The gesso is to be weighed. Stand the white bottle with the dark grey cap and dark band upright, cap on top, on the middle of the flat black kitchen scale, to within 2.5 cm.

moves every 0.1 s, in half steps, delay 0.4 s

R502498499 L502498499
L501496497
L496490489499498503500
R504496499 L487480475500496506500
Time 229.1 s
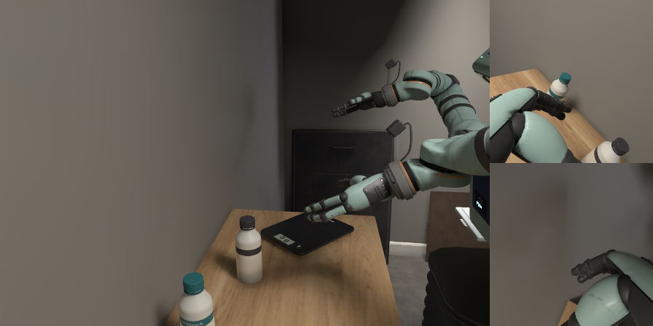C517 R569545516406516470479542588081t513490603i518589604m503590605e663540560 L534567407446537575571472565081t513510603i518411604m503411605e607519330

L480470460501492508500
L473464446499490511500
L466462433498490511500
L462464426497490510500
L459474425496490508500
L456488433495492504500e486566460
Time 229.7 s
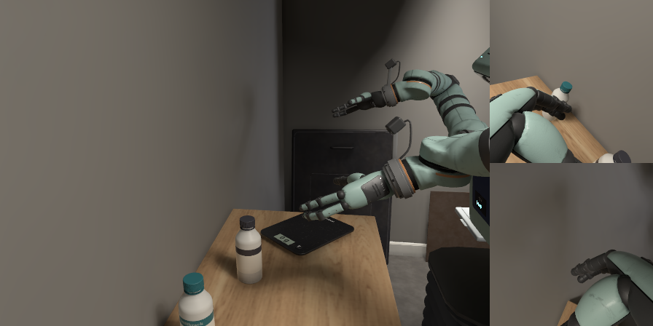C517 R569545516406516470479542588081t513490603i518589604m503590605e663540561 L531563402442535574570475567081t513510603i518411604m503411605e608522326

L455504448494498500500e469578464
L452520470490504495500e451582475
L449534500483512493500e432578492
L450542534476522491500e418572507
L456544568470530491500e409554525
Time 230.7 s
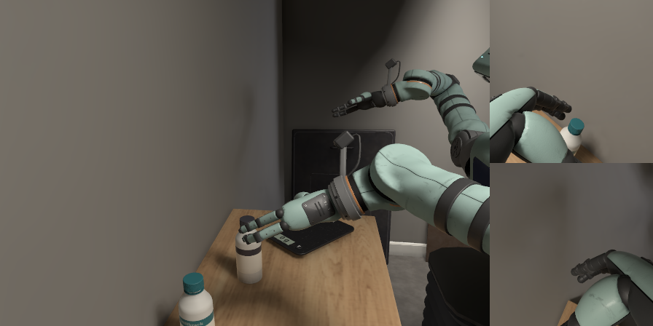C517 R569545516406516470479542588081t513490603i518589604m503590605e663540561 L506567387449550570576490564081t513510603i518411604m503411605e589557313

L510508596443538511500e448456583
L512502578445534513500e462450581
L511498562451528512500e475452570
L509496545460522512500e486456558
L507494532468516511500
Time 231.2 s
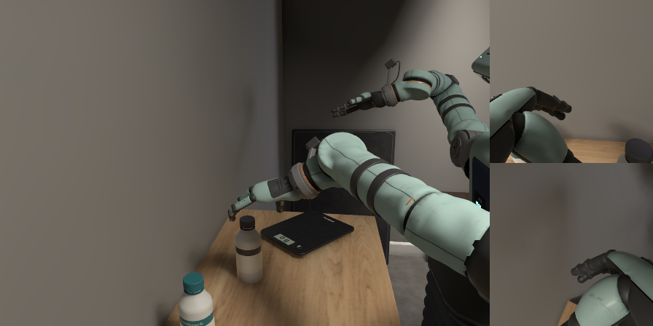C517 R569545516406516470479542588081t513490603i518589604m503590605e663540561 L503577419474581552595513527081t513510603i518411604m503411605e565554334

L506492517477510508500
L504494507489504504500
hold
hold
L501498497500500500500
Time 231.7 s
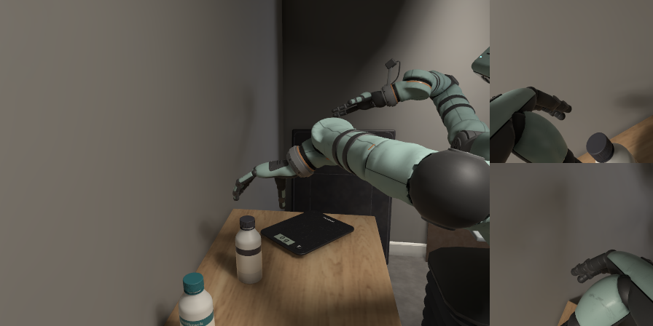C517 R569545516406516470479542588081t513490603i518589604m503590605e663540561 L505578435472594519595529494081t513510603i518411604m503411605e559541352

hold
L499502498t500497501i500503501m500503500
L484522497t500492501i500509501m500509500
L472542497t500488501i500511501m500512500
L470550498t500488500i500512500m500512500
L477548500t500499500i500499500m500501500
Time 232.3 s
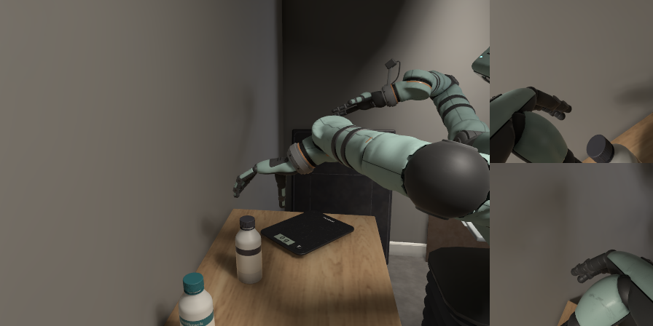C517 R569545516406516470479542588081t513490603i518589604m503590605e663540561 L505578436471595514595530490081t513510603i518411604m503411605e559540354

L485536501t500493500i500504500m500502500
L494522502t500496500i500504500m500504500
L498510501t500493500i500504500m500503500
Lt500489500i500506500m500505500
Lt499500500i500499500m500501500
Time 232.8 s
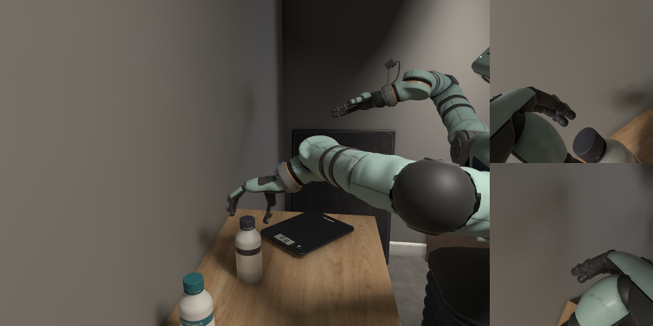C517 R569545516406516470479542588081t513490603i518589604m503590605e663540561 L499589436471595514595530490062t513498605i518424606m503423605e556547356

Lt500495500i500504500m500503500
Lt500505500i500499500m500501500
hold
L503496497
L505494496
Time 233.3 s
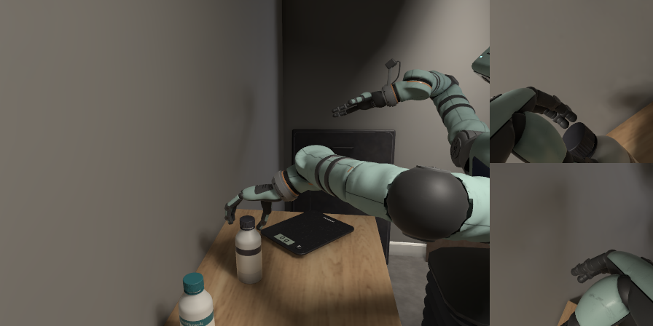C517 R569545516406516470479542588081t513490603i518589604m503590605e663540561 L497593436471595514595530490049t513489605i518428606m504427605e555549357

hold
hold
hold
Lt500497500i500503500m500505500
hold
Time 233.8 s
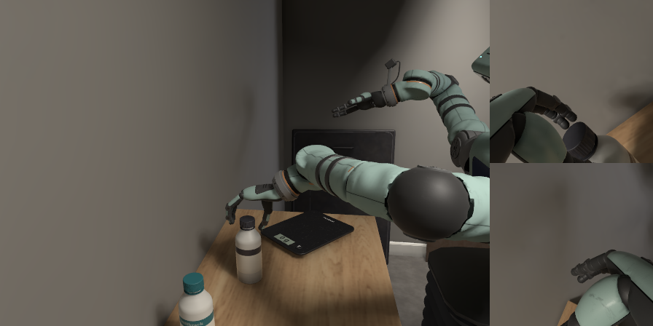C517 R569545516406516470479542588081t513490603i518589604m503590605e663540561 L498592436471595514595530490053t513494605i518428606m504428605e555548356

Lm500505500
Lt500497500i500503500m500505500
Lt500497500i500504500m500505500
Lt500496500i500504500m500505500
Li500505500m500505500
Lt500496500i500505500m500505500
Lt500495500i500506500m500505500
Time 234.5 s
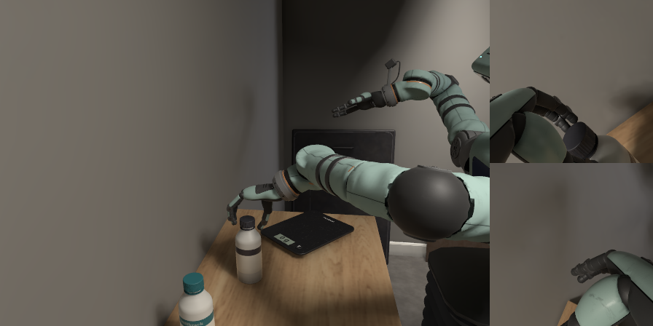C517 R569545516406516470479542588081t513490603i518589604m503590605e663540561 L498592436471595514595530490045t513490605i518431606m504434605e555548356

Li500507500m500505500
Lt500495500i500507500m500505500
Lt500499500i500502500m500501500
Lt500492499i500504499m500502499
Lt501486497i500508497m500503498
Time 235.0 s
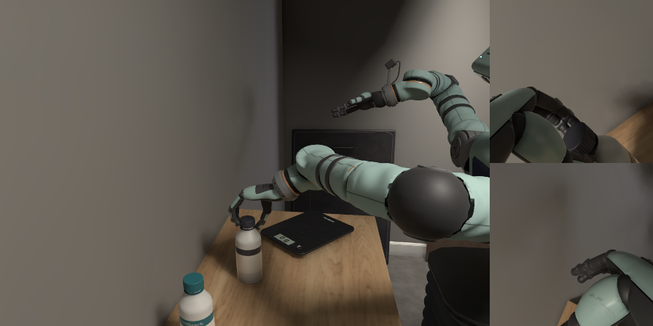C517 R569545516406516470479542588081t513490603i518589604m503590605e663540561 L498592436471595514595530490032t513485605i518439606m504442606e555548356

Lt501481496i500511497m500505498
Lm500505498
L504486499t501482495i499512497m500507498
L504472499
L507456502
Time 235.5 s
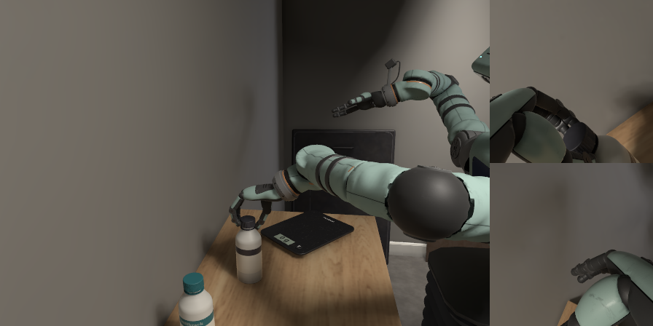C517 R569545516406516470479542588081t513490603i518589604m503590605e663540561 L497592436471595514595530490028t513483605i518442605m504443605e555548356

L514440510
L515446514
L509472508
hold
hold
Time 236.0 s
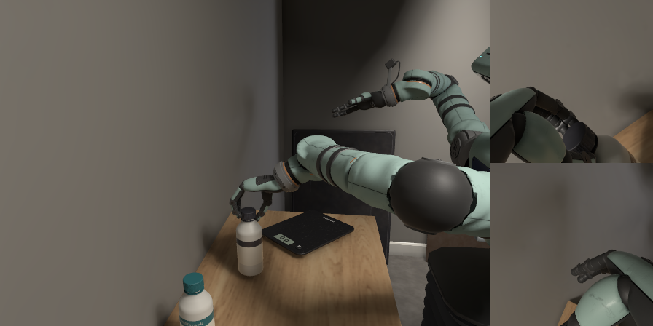C517 R569545516406516470479542588081t513490603i518589604m503590605e663540561 L498586437471595514595530490027t513483604i518443605m503444605e556546357

hold
hold
L521490518501506502500
L540484543501514502500
L555484561500518500500
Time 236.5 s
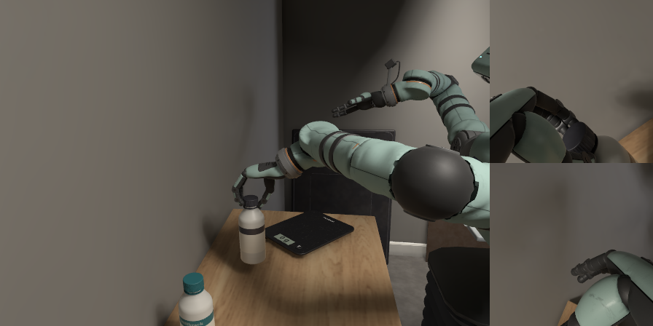C517 R569545516406516470479542588081t513490603i518589604m503590605e663540561 L499581439471595514595530490027t513483604i518443605m503444605e557542358

L563486573500522500500
L568488580500524500500
L570488580503522501500
L570490580503522501500
L569492578502524499500
